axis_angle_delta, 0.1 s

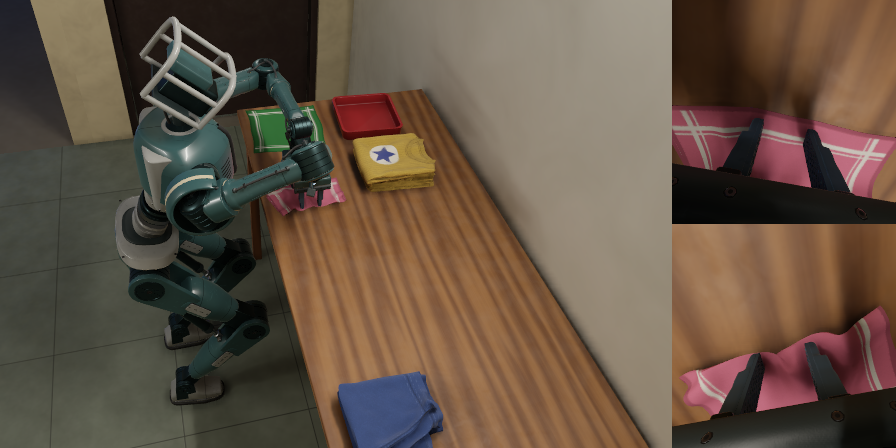R 382 -29 14, 1 6 -100, -100 2 -1, 44. L 374 68 14, 1 -6 -100, 100 -4 1, 43. Base. Camera 15 -1431 1384, 22 67 -71, 96 -26 5

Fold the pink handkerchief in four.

right position: 0.0 0.0 -0.1; rotation: 0.25 -0.95 0.17 0.1; gripper: 5.0
left position: 0.0 0.1 -0.1; rotation: -0.99 0.14 0.01 0.5; gripper: 5.0
base: 0.0 0.0 0.0
